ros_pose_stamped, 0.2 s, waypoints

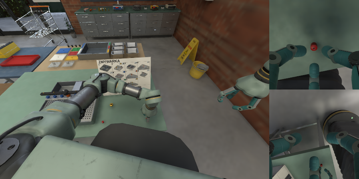R 411 -383 286, 0 0 -100, -87 50 0, 48, tips 0 -32 147, 28 16 147, -28 16 147. L 360 -26 52, 0 0 -100, 51 -86 0, 30, tips 0 23 147, 20 -12 146, -20 -11 146. Base. Camera 101 12 654, 62 13 -78, 20 -98 0
right_pose: {position: {x: 0.4113, y: -0.3834, z: 0.2857}, orientation: {x: -0.501, y: 0.865, z: 0.002, w: 0.001}}
right_gripper: {position: 0.0480}
right_thumb: {thumb_x: 0.0000, thumb_y: -0.0319, thumb_z: 0.1468}
right_index: {index_x: 0.0280, index_y: 0.0157, index_z: 0.1470}
right_middle: {middle_x: -0.0277, middle_y: 0.0161, middle_z: 0.1469}
left_pose: {position: {x: 0.3605, y: -0.0259, z: 0.0519}, orientation: {x: 0.964, y: 0.265, z: -0.001, w: 0.001}}
left_gripper: {position: 0.0299}
left_thumb: {thumb_x: 0.0000, thumb_y: 0.0230, thumb_z: 0.1466}
left_index: {index_x: 0.0201, index_y: -0.0116, index_z: 0.1464}
left_middle: {middle_x: -0.0198, middle_y: -0.0111, middle_z: 0.1464}
base: {forward: 0.0000, left: 0.0000, turn_left: 0.000}

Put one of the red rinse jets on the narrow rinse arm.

right_pose: {position: {x: 0.4114, y: -0.3835, z: 0.2858}, orientation: {x: -0.501, y: 0.865, z: 0.001, w: 0.000}}
right_gripper: {position: 0.0484}
right_thumb: {thumb_x: 0.0000, thumb_y: -0.0323, thumb_z: 0.1467}
right_index: {index_x: 0.0281, index_y: 0.0158, index_z: 0.1470}
right_middle: {middle_x: -0.0285, middle_y: 0.0155, middle_z: 0.1468}
left_pose: {position: {x: 0.3592, y: -0.0254, z: 0.0267}, orientation: {x: 0.964, y: 0.266, z: -0.001, w: 0.001}}
left_gripper: {position: 0.0300}
left_thumb: {thumb_x: 0.0000, thumb_y: 0.0228, thumb_z: 0.1463}
left_index: {index_x: 0.0203, index_y: -0.0119, index_z: 0.1465}
left_middle: {middle_x: -0.0196, middle_y: -0.0111, middle_z: 0.1463}
